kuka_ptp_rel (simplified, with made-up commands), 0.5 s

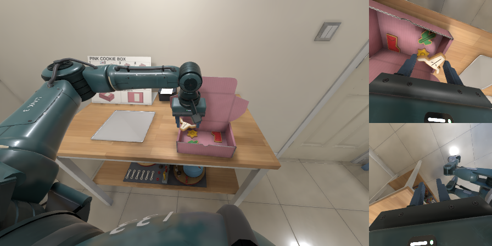R joints 86 90 -66 125 106 -103 -52, 314 -364 172, 1 9 -100, -100 1 -1, 30. L joints 99 36 -93 106 86 -90 88, 471 133 124, 19 7 -98, -31 95 1, 67. Torso joints 309. Base. Head 19 40. Camera 110 27 447, 73 24 -64, 32 -95 0

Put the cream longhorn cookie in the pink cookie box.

R: PTP_REL {A1 0.07, A2 -0.18, A3 0.06, A4 0.03, A5 0.02, A6 -0.13, A7 0.21}
L: PTP_REL {A1 -3.71, A2 -15.88, A3 -1.14, A4 -10.82, A5 -2.64, A6 3.09, A7 0.19}
L: GRIP(64.2)
